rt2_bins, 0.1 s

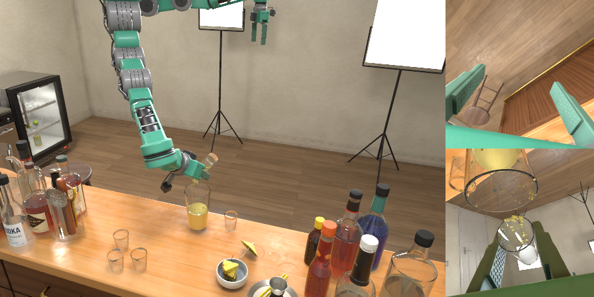R 171 -701 187, 60 48 -64, -62 78 0, 39. L 646 -27 501, 0 0 -100, 0 -100 0, 104. Base. Camera -64 -1585 727, 29 85 -44, 95 -32 2

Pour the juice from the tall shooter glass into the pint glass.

0 112 123 132 116 145 129 254 128 128 128 128 128 128 0 128 128 128
